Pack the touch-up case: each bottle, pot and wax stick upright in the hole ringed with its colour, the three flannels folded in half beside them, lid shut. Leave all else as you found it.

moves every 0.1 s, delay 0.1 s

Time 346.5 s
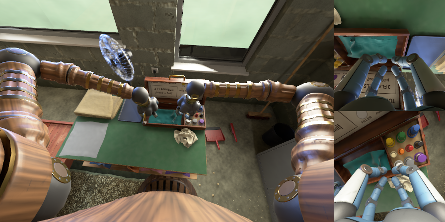C557 R531681361497599516527516405025t500478679i523500678m500522678r478500679e631594322 L473686368506595531424525439025t500522678i522500679m500477679r478500679e376572340

R512494496495513504500 L502499499499500500500
R511494495495514504500 L505499499
R511495495495514503500 L507500500499501500500
R511495495495514503500 L508500500498502499500e510498506
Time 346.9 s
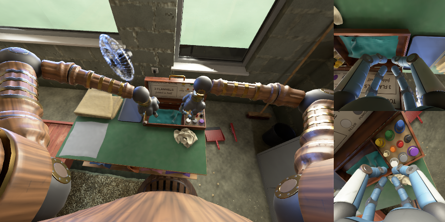C557 R536679360493599509506510401025t500478679i523500678m500522678r478500679e637596315 L474686369506595530424524439025t500522678i522500679m500477679r478500679e377572341

R511494495494514504500 L510500499497502499500
R510494495494514504500 L511499499498502499500t500501500i501500500r499500500
R510495496495514503500 L512499500498502499500
R509495495496515502500t500499500i501500500m500502500r498500500 L512500500497502499500
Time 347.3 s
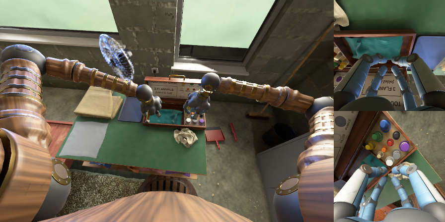C557 R541676358488599503484501401025t500478679i523500678m500522678r478500679e642598309 L479686368508596527423523441026t500522678i522500679m500477679r477500679e380571344

R509495494497516501500 L513500499497502499500
R510494494497516501500t500498500i502500500m500502500 L513500499497502499500
R509494494497516500500 L514500499496502498500e513499507
R509494494498516500500t500498500m500502500r498500500 L515500500496503498500t500501500i501500500m500499500r499500500e513499507
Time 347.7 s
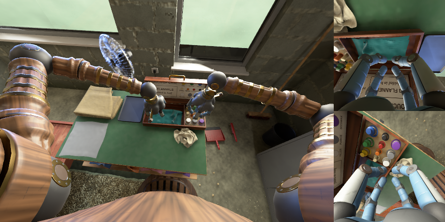C557 R546674355486599500461495408028t500476679i524500678m500524678r476500679e646601303 L485686368510597522421521442026t500523678i523500679m500477679r477500679e384572346

R509494494498516500500 L515500500496503498500e512502506
R509494494497517500500t500498500i502500500m500502500 L515501499496503498500
R508494494497517499500 L514501499496503499500m500499500
R508494494498516499500t500498500i502500500m500502500r498500500 L513501500496503499500t500501500i501500500m500499500r499500500
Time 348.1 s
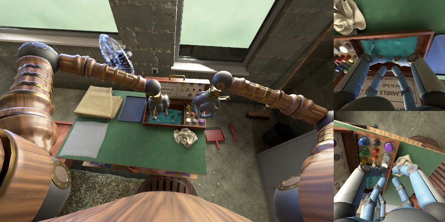C557 R550671353485599500438491422031t500474679i525500678m500526678r474500679e648603297 L492687368513598515419519444028t500524678i524500679m500476679r476500679e389572349

R508495494498516500500 L514501500496503498500
R506495494498516500500t500498500i502500500m500502500r498500500 L514501500496503498500
R506495494497517500500 L513501500496503498500
R505496494497517500500t500498500i502500500m500502500r498500500 L512502500496503498500t500501500i501500500m500499500r499500500e510504504
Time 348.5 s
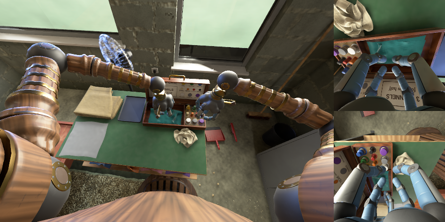C557 R554669351486599501421489440035t500472679i527500678m500527678r473500679e650604293 L499687368515599508417517447030t500525678i525500679m500476679r475500679e394574351

R504497495498516500500t500499500 L511502499495504498500e511504504
R504497495498516500500t500499500i502500500m500502500r498500500 L511502499495504498500e511504504
R503498495497516500500t500499500 L510502499496503498500
R501499496497516500500t500498500i502500500m500502500r498500500 L509502499496503498500i501500500m500499500r499500500
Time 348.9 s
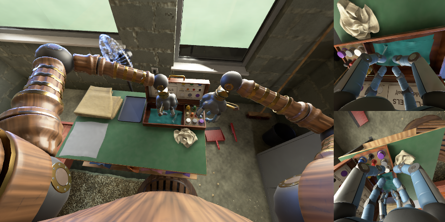C557 R557668349486599501408487463039t500471679i529500678m500529678r471500679e651607289 L505689368518598500415515450031t500526678i525500679m500475679r474500679e398576353

R500499496498516499500 L508502500496503498500
R501500496498516499500t500498500i502500500m500502500r498500500 L507503500496503498500
R501500496498516500500 L506503499495503498500
R500499496498516500500t500498500i502500500m500502500r498500500 L506503499496503499500
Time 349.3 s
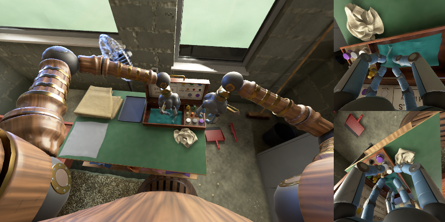C557 R558668347486599501402486488042t500469679i531500678m500531678r469500679e651610286 L509690368520598492413515453032t500526678i526500679m500474679r474500679e401579353

R500499496498515500500 L505505499498502499500
R500500496498515500500t500498500i502500500m500503500r497500500 L503508499
R500500496498515500500 L502510499500500500500
R500499496498515500500t500498500i503500500 L503512499e509506502
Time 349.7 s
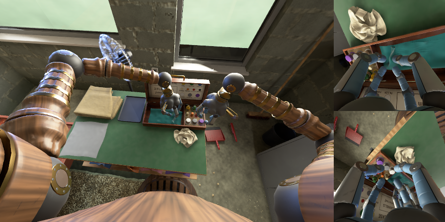C557 R558668346486599501402486513046t500467679i533500678m500533678r467500679e650614284 L511693368521597487412514455032t500526678i526500679m500474679r474500679e403583353

R500499497498514500500 L503514499
R500499497498514500500t500498500m500502500r498500500 L502514499
R500499497497514500500 L501513499
R500500497498513500500t500498500i502500500m500502500r498500500 L500512498
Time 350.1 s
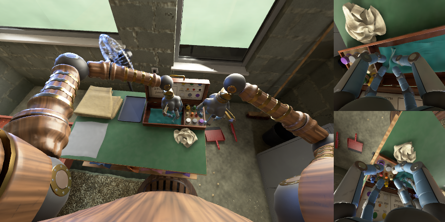C557 R559668345486599501407486535050t500465679i535500678m500535678r465500679e649618282 L513699368521597487412513455032t500526678i526500679m500474679r474500679e406586354

R499500497498513500500e498503498 L500510499
R499499497498513500500t500498500i502500500m500502500r498500500 L501509499
R499499497498513500500 L500509499
R499500497498512500500t500498500i502500500m500502500r498500500 L500508499
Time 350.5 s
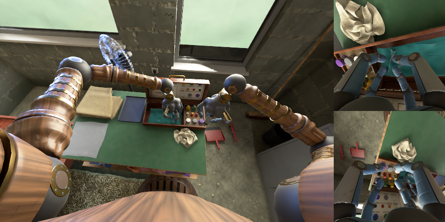C557 R559668344486599500417488554054t500463679i537500678m500537678r463500679e648620280 L514704368521597487412513455032t500526678i526500679m500474679r474500679e408590353

R500499498499512499500e503495502 L500506499
R499499498499512499500i502500500m500502500r498500500e508485504 L500506499
R499499497498511500500t500499500 L499505499
R499499498498509500500 L499504499
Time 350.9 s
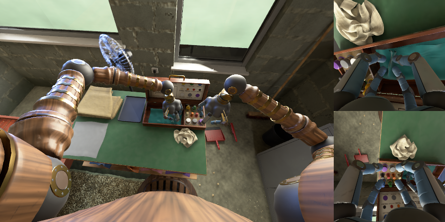C557 R559668344486599501429490569058t500461679i539500679m500539678r461500679e649618281 L514707368521597487412513455032t500526678i526500679m500474679r474500679e409592353

R499499498499506500500
hold
R499500499
hold
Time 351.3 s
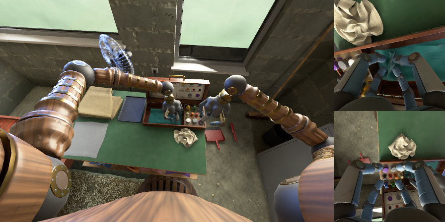C557 R559668343486599500436491576060t500460679i540500679m500540679r460500679e649619280 L514709368521597487412513455032t500526678i526500679m500474679r474500679e409593353

Lt500498500i498500500m500503500r503500500
L499500499t500496500i495500500m500506500r505500500
L499501499
Lt500496501i495500500m500506500r505500500
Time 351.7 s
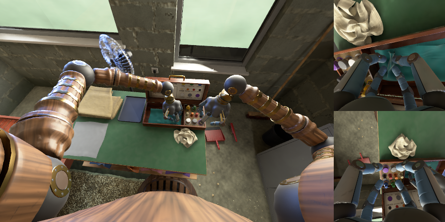C557 R559668343486599500435491576060t500460679i540500679m500540679r460500679e649619280 L514709368521597488412513455026t500523678i524500679m500477679r476500679e409593353

Lt500496501i495500500m500506500r505500500
L499500499t500495500i495500500m500506500r505500500
L499501499t500494500i495500500m500506500r506500500
Lt500494500i495500500m500507500r506500500
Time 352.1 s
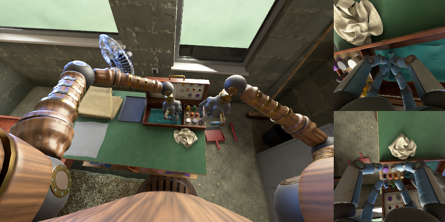C557 R559668343486599500435491576060t500460679i540500679m500540679r460500679e649619280 L514709368521597488412513455014t500518679i518500679m500484680r482500679e409594353

L500501499t500495500i495500500m500507500r506500500
Lt500494499i494500499m500507499r506500499e504499502
Re502498501 L499500499t500494500i494500500m500509501r507499499
Lt500493499i493500499m499510499r508499498
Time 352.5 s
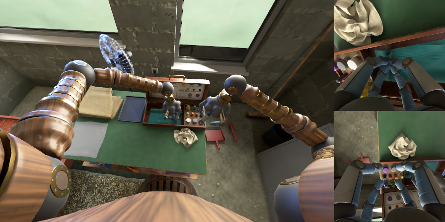C557 R559668343486599500435491576060t500460679i540500679m500540679r460500679e649619280 L514709368521597488412514455005t500513680i515500680m501488681r486501681e410593353

Lt500492498i497500498r503499498
Lt500491495i488501494m499516493r512499494
L499501499t500482489i474501485m498529484r525498485
Lt500474483i463502475m498541473r537497475
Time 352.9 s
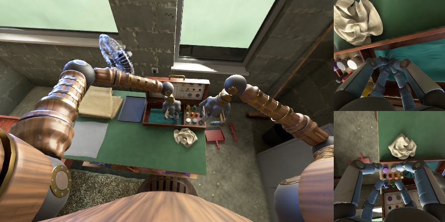C557 R559668343486599500435491576060t500460679i540500679m500540679r460500679e649618280 L514709368521597488412514455000t500511681i515498681m502492683r486503681e410593353

Lt500472481i460502471m498545469r540497471
hold
L499499499500500499500
L499496499499499496500
L499494498499499494500
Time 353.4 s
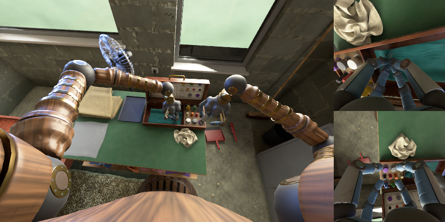C557 R559668343486599500435491576060t500460679i540500679m500540679r460500679e649618280 L514709368522597488412514455000t500511681i514498681m502492683r488503681e409593353

R498499499 L499492498499499492500
L499492499498498491500
L499493500498498490500
L500494500498498489500
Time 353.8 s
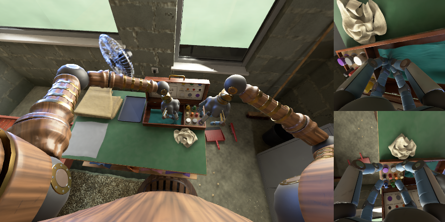C557 R559668343486599500435491576060t500460679i540500679m500540679r460500679e649618280 L515706368532594486415522453000t500511681i514498681m502493683r488503681e401596350

L499495499498498489500e481515486
L499496499498497488500e481517484
L500497498497497488500
L500498499497498488500
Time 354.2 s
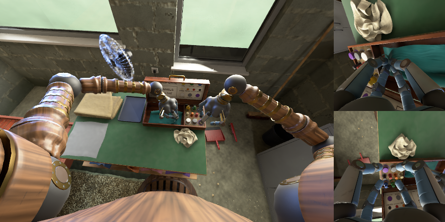C557 R559668343486599500435491576060t500460679i540500679m500540679r460500679e649618280 L516704368548586484421535449000t500511681i514498681m502493683r488503681e392603343

L500498500498498488500
L499500499498498488500
L500502498498497489500
L500503498498497490500
